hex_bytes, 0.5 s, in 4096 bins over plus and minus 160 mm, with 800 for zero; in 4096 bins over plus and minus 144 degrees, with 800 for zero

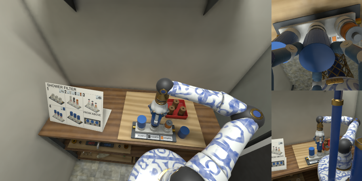R 124 619 366, -1 100 0, 68 0 -73, 50, tips 0 -33 146, 30 16 146, -28 17 146. Base. Head 5 47. Camera 820, 0 73 68, 100 0 0

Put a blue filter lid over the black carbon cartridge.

7F1807949800800800BFB800800800800800800800800800800800800800800
